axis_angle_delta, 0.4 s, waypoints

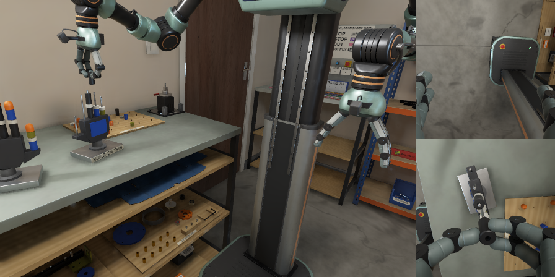R 446 -436 1105, 1 -10 -100, 6 -99 10, 8, tips 0 -14 129, 12 11 130, -12 11 131. L 150 261 997, 0 0 -100, 0 -100 0, 126, tips 0 75 145, 12 -74 147, -12 -74 147. Base. Camera 796 380 1226, -70 -62 -36, -68 73 4

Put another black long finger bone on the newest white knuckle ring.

right position: -0.2 0.1 -1.7; rotation: -0.06 1.00 0.00 0.7; gripper: 0.0; thumb: 0.0 0.6 -0.3; index: 0.0 -0.6 -0.3; middle: 0.0 -0.7 -0.3
left position: 0.0 0.1 0.0
base: 0.0 0.0 0.0
